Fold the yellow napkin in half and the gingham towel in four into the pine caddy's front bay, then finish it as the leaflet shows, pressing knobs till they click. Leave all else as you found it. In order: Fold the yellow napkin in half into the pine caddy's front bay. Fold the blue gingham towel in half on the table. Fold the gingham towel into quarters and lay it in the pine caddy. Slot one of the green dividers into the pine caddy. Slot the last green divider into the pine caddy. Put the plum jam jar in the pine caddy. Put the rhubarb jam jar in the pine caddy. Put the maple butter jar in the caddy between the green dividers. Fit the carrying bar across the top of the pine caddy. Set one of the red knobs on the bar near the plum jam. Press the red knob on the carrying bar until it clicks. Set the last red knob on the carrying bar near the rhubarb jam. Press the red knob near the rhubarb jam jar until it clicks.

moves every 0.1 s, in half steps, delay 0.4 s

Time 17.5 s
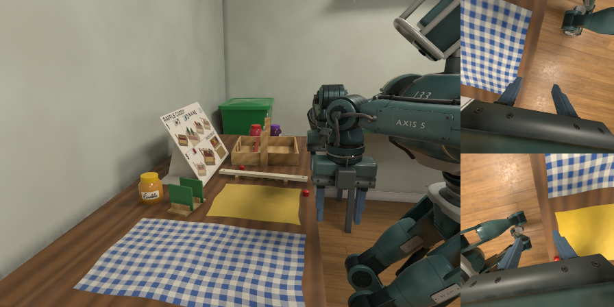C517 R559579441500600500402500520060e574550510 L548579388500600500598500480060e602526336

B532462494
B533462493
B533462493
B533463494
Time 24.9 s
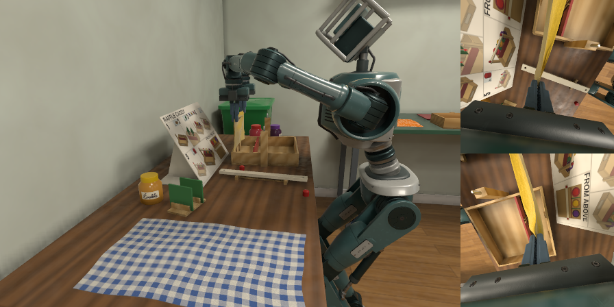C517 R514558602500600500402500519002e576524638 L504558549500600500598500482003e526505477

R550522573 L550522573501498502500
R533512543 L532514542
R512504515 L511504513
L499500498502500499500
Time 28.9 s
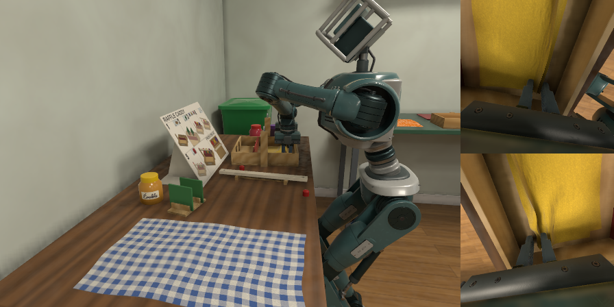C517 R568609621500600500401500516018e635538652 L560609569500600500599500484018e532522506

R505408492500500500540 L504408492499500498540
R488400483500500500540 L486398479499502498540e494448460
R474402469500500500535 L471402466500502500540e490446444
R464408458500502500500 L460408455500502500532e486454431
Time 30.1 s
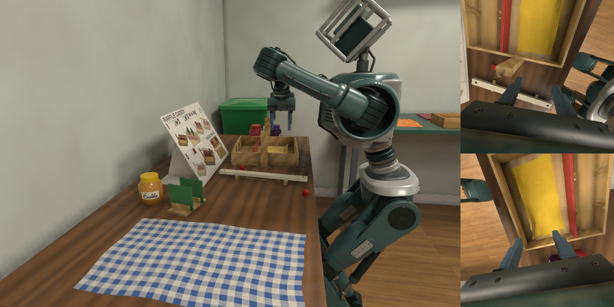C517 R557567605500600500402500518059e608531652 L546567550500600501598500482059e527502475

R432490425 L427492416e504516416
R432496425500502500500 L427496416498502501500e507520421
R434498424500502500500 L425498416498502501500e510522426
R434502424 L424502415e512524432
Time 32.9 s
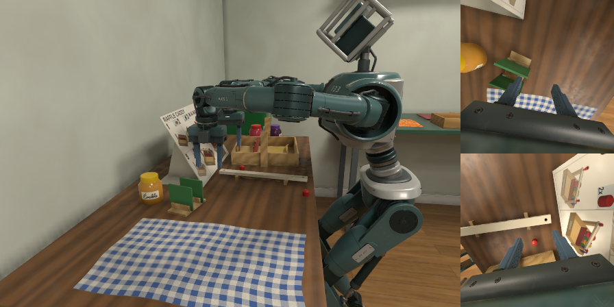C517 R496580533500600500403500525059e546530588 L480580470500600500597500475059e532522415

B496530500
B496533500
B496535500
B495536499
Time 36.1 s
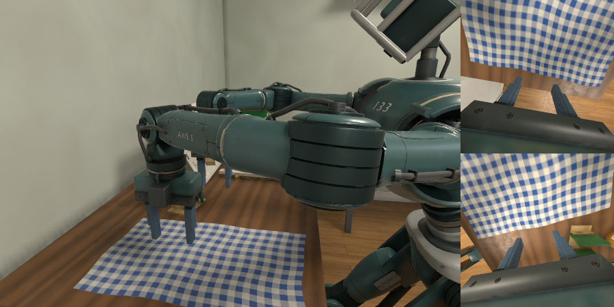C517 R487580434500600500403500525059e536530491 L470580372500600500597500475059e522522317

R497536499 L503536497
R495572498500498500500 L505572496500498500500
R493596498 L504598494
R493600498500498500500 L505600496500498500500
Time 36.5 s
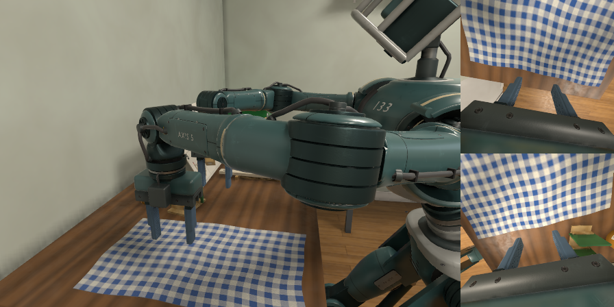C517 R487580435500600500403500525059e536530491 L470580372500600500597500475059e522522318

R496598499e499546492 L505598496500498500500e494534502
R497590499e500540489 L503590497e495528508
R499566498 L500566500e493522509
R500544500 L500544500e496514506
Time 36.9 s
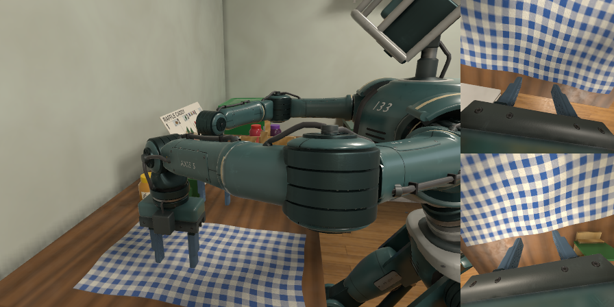C517 R485600434500600500403500524059e536540490 L471600371500600500597500476059e521530317

R500520500 L500520500e497510503
Le500502500
hold
hold
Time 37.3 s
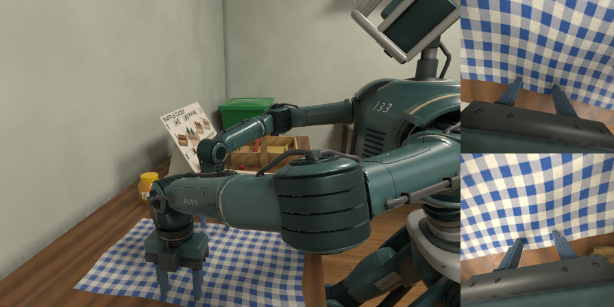C517 R485612434499600499403500524059e536547488 L471612371500600500597500476059e520534318

R500506500499500498490 L500508500500500500490
R500504500499500498490 L500506500500500500490
R500504500500500500490 L500506500500500500490
R501504497502500499490 L500506500501500502490
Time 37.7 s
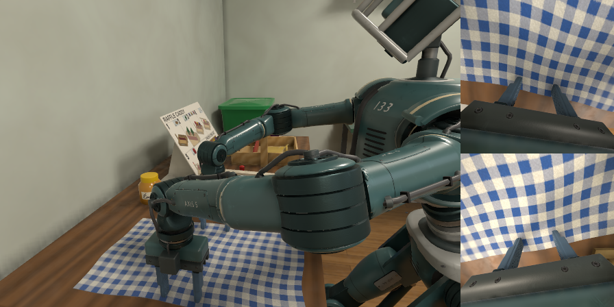C517 R485612434500600500403500524059e536547488 L471612371500600500597500476059e520534318

R501504497500500500490 L501506502501500502490
R499504498499500498490 L501506502502500499490
R498504501499500498490 L498506501502500499490
R501504502500500500490 L497506499500500500490
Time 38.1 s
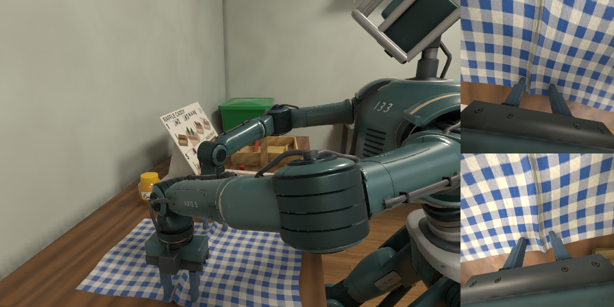C517 R485612434500600500403500523037e536547488 L472612371500600500597500476036e520534318

R501504504500500500490 L499504498500500500490
R501502504500502500490 L499504498500500500490
R499502503499502498492 L499504498500500500492
R499502503499500498495 L499504498500500500495
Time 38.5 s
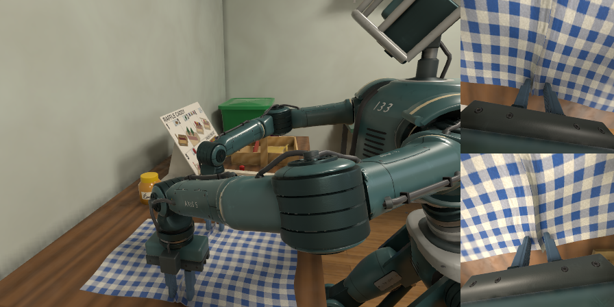C517 R485612434500600500403500523017e536547488 L472612371500600500597500476017e520534318

hold
hold
R501500502 L499502498
R501490502 L499490498
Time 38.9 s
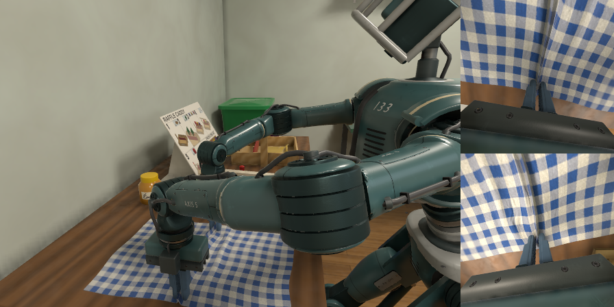C517 R485612434500600499403500524003e536547488 L471612371500600500597500476004e520534318

R500474500 L499474498
R498450501 L497450499
R496428499 L494428502
R492408501 L491410503
R492398503e499442496 L488398502e499482503
R491394503 L486392503e501458508
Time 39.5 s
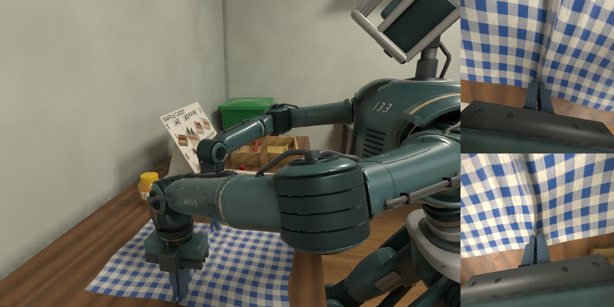C517 R485607434500600499403501524003e536544489 L471607371500600500597500476004e521533317

R490394502 L486394503e499446515
R486400503 L482398504e499450520
R482404504 L481404505
R479410506 L477408506
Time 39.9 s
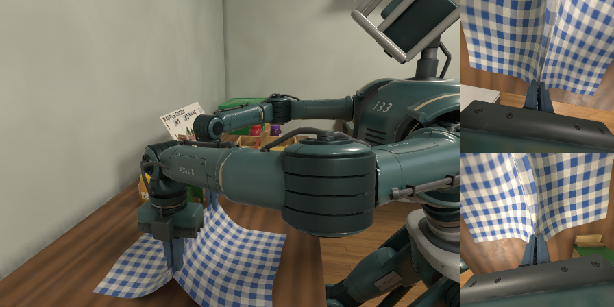C517 R484589435500600500403500524003e536533489 L469589372500600500597500477004e521526318

R475416507 L475414507
R469430507 L469428507
R467448508 L467448508
R488486502 L490488502
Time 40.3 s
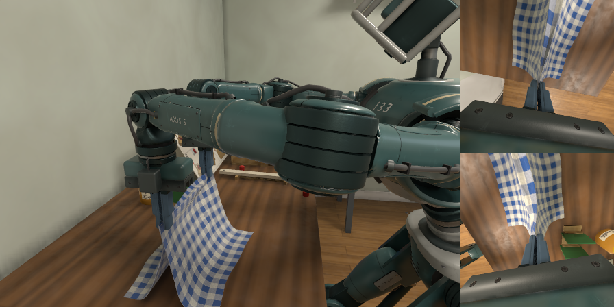C517 R480568435500600499403501524003e536523484 L465568373500600500597500477004e520517322

R518524496 L519526495e512504474
R543546491e500520559 L545548488
R557552488e504522564 L557554486
R565558485e507526559 L563560486
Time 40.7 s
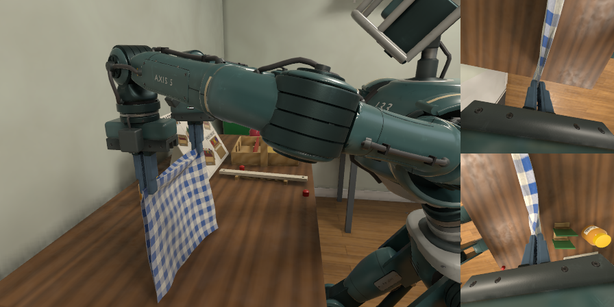C517 R474554437501600499403501524003e536518475 L459554374500600500597500477004e518514329

R567564484 L563564486
R565566485 L563566486
R563568486 L565568485
R562566484 L564568483
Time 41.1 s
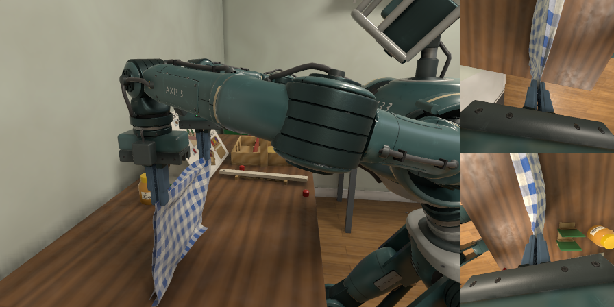C517 R484564434500600500403500524003e537523488 L469564372500600500597500476004e523517318

R564566483 L564568483
R565566485 L563566486
R565568485502500499500 L563566486e531520468
R563566486 L563566486
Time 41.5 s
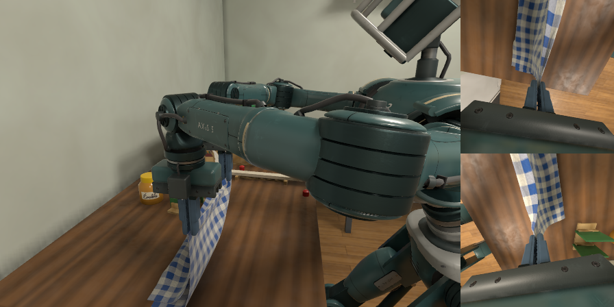C517 R499580431500600499403500524003e538530495 L484580368500600500597500476004e529524308

R562568484 L564566483
R563566486e502526506 L564568483
R563564486 L563566486e527522480
R553554487 L554554489
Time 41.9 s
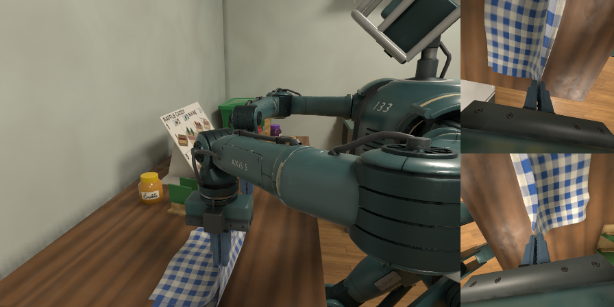C517 R513594427500600500403500524003e538537498 L497594365500600500597500477004e536529301

R545542488 L543540491
R525526493 L525526493
R508506497
L500500500
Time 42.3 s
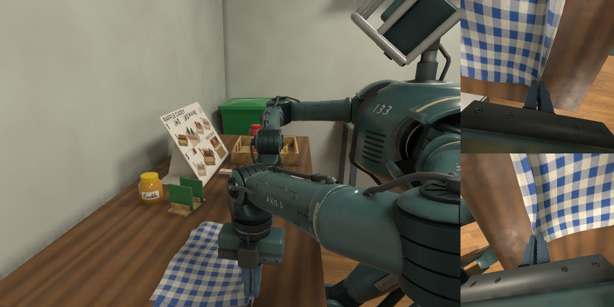C517 R525607424500600500403500524003e538543498 L510607362500600500597500476004e542534296

hold
R500500500500500500519 L500500500500500500518
hold
hold
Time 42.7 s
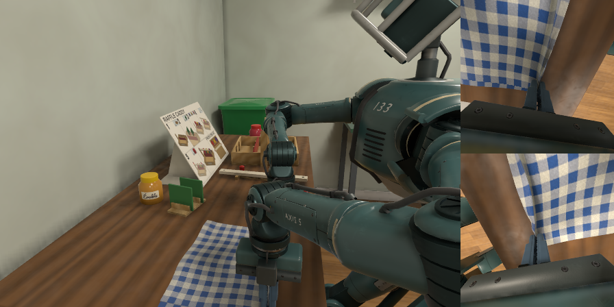C517 R529610423500600500403500524003e538545497 L513610361500600500597500477004e543535295

hold
R504498501 L504498499
R524492496 L523492494
R543482489 L543482489
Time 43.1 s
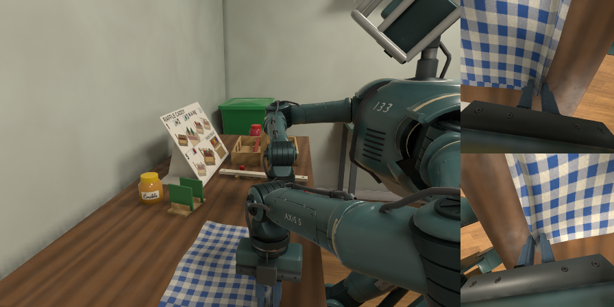C517 R529610423500600500403500524021e538545497 L514610361500600500597500477022e543535295

R543462489 L543462491
R531442491500502500540 L530442495500502500540
R511422490500514500540 L502422510500514500540
R496414482499528498540 L475414526500528500540
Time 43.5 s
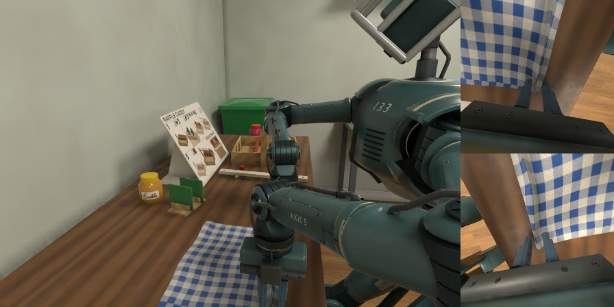C517 R533608422500600500403500524022e538544497 L518608360500600500597500476022e547535293

R482418475499542498537 L453418540499542498534
R476428468499552498500 L444428550499552498500e435454545
R477440466501556497500 L439440554500558500500
R477448466501556497500 L435448555500558500500
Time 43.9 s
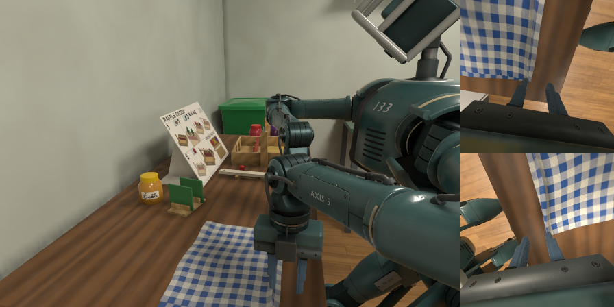C517 R536593420500600500406500533041e537537495 L519593362499600500594501467045e548533292

R474456463500556500500 L432456559500558500500
R472466463500558500500 L433464561501556502500
R473474461500558500500 L431474563501556502500
R472482459500556500500 L428482564501558502500
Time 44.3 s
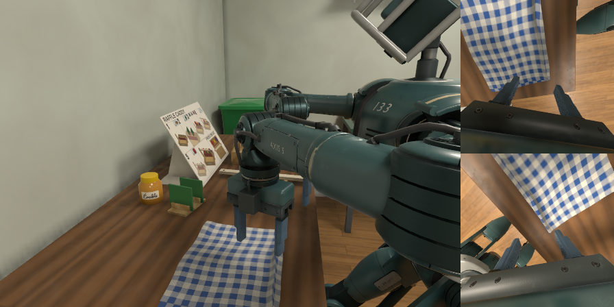C517 R531580413501600500426500567069e536530487 L507580373501600500574500433070e535524303

R472490457500556500500 L426492565501558502500e451486577
R471498460500556500500 L426498565501556502500
R473506461500558500500 L427506563501556502500
R474514463500556500500 L432514559499558503500
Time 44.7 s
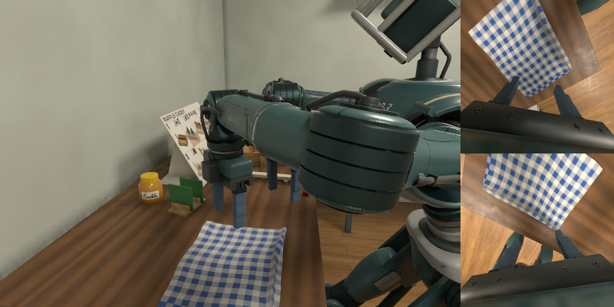C517 R525574404500600500460500592069e535526479 L492574386501600500540500409070e523520317

R478526470500554500500 L445526548499556503500
R486536478498548501500e500510481 L459536534501548502500
R491526488498532501500 L476528517501530502500
R496510495 L491512505
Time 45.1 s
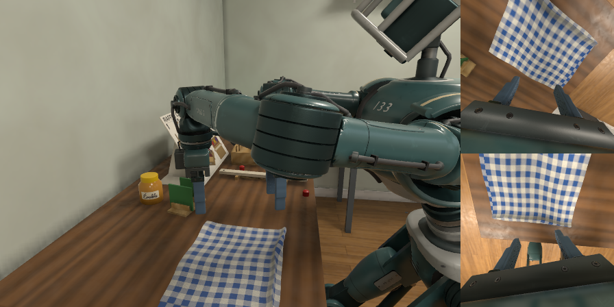C517 R519575395500600501505499600069e535525469 L476575401500600500495500400070e514520334

hold
hold
R503536501500498500500 L504536494
R503572503500496500500 L509572490500498500500e500526487
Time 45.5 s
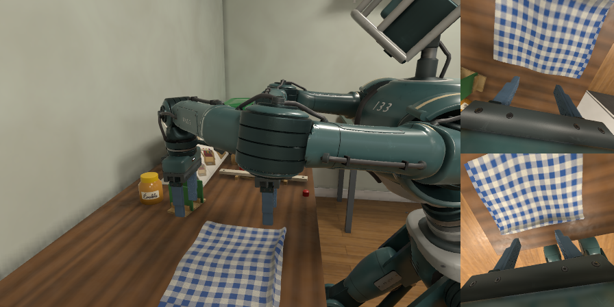C517 R517580393500600500524500597069e535526466 L472580404500600500476500403070e511523340

R503596503 L512598487499496498500e501534485
R501598504500498500500 L511598490500496500500
R503598503500498500500 L510598492
R501590502e501542497 L504590494
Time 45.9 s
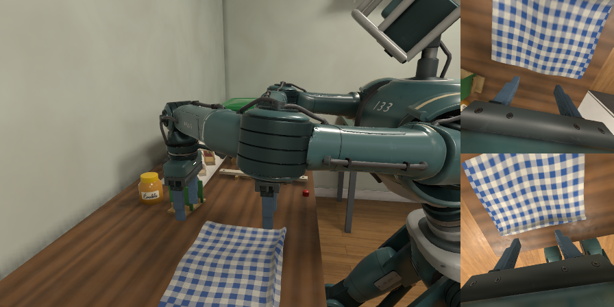C517 R518587393500600500523500597069e534530467 L473587403500600500477500403070e511526339

R500568500 L501568497
R500544500 L500544500
R500522500 L500520500
hold
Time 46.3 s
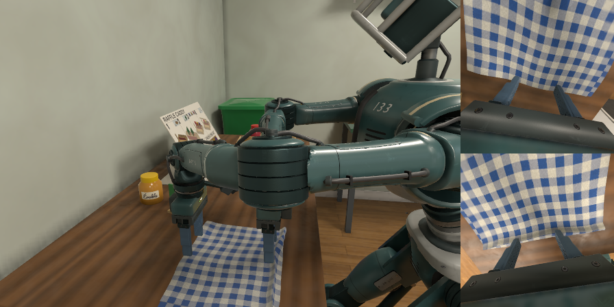C517 R518609394500600500521500598069e534541467 L475609401500600500479500402070e511535338

hold
hold
hold
R499508503500500500489 L500510500499500498488
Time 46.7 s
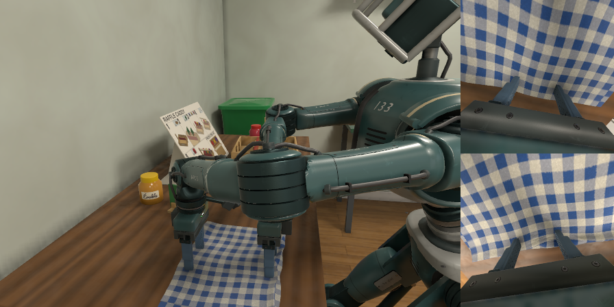C517 R518612394500600499521501598069e534543466 L475612401499600500479500402070e511538338

R499506503 L500508500
R498504501500500500490 L500506500499500498490
R497502499499500498490 L501504497500500500490
R497502499499500498490 L503506497500500500490
R498504501500500500490 L503506497499500498490
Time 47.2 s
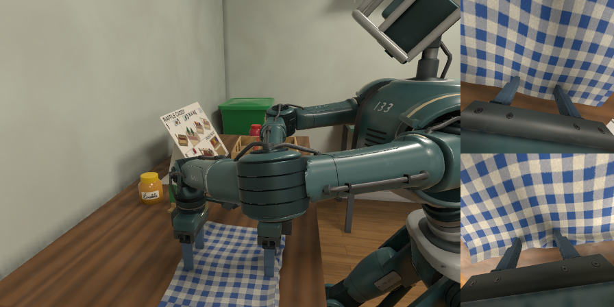C517 R518612394500600500521500598055e534543466 L475612402500600500479500402058e511538338

R496504501500500500490 L503506497499500498490
R498502501500500500490 L502506499499500498490
R500504500500500500490 L499506498499500498490
R503504501500500500490 L499506498499500498490
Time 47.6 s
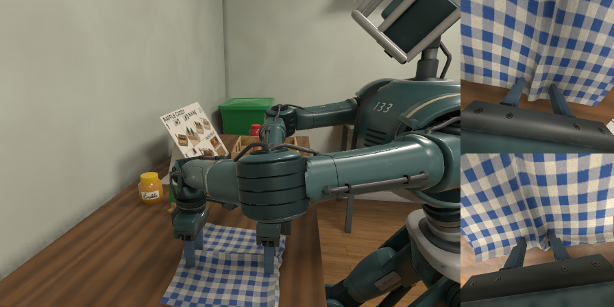C517 R518612394500600500521500598039e534543466 L475612402499600500479500402048e511538338

R503502501500500500490 L499504498500500500490
R501502502500502500490 L499504498500500500490
R500502500500502500492 L499504498499500498490
R500502500500500500494 L500504500499500498490
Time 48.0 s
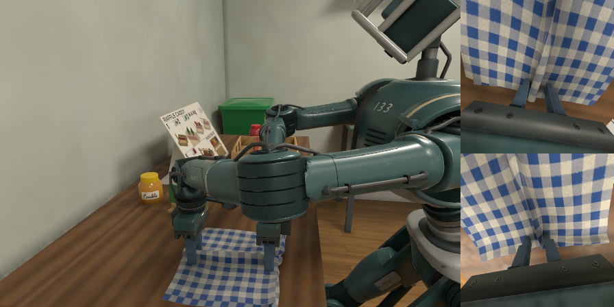C517 R518612394500600500521500598020e534543466 L475612401500600500479500402029e511538338

R500504500500500500495 L499504498500500500494
R501506502502500499500 L499504498500500500494
L499504498499500498495
L499504498499500498495
